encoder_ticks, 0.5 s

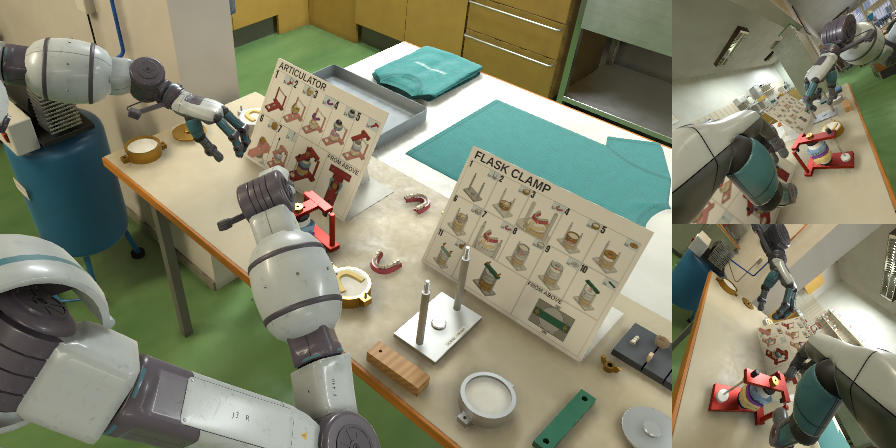R joints 60 33 -46 125 34 -69 5, 653 20 192, 43 4 -90, 52 81 28, 34, tips 22 21 139, 23 96 142, 9 54 93. L joints 112 73 -107 103 148 -31 -71, 687 285 203, 21 -38 -90, -44 78 -44, 44, tips 21 -26 153, 29 -91 155, 5 -90 154. Torso joints 512. Base. Camera -7 -818 1051, 53 55 -64, 72 -69 0
2727,2418,1522,3467,2434,1261,2102,34,22,21,139,23,96,142,9,54,93,3317,2876,830,3223,3733,1694,1240,44,21,-26,153,29,-91,155,5,-90,154,512,0,0,2048

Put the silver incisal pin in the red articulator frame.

2627,2482,1615,3489,2446,1363,2175,38,22,17,143,22,98,145,9,54,93,3317,2876,830,3222,3733,1694,1240,44,21,-25,153,29,-91,155,5,-90,154,512,0,0,2048
